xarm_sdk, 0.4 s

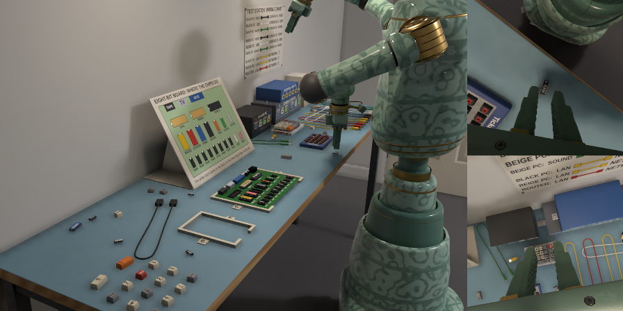R 487 -371 416, 40 -12 -91, -27 -96 1, 22. L 264 -41 40, 1 0 -100, -15 99 -1, 18. Base. Camera 275 1585 574, 21 -92 -34, -97 -22 0
right.set_servo_cartesian([486.7, -370.9, 415.8, 179.1, -24.9, -15.1])
right.set_gripper_position(170)
left.set_servo_cartesian([263.7, -40.7, 40.4, -179.7, 0.3, -171.1])
left.set_gripper_position(139)
base.move(0.0, 0.0, 0.0)

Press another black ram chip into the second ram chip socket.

right.set_servo_cartesian([486.7, -370.6, 415.8, 179.1, -24.9, -15.1])
right.set_gripper_position(166)
left.set_servo_cartesian([263.0, -41.7, 31.7, -179.6, 0.2, -174.6])
base.move(0.0, -0.1, 0.0)
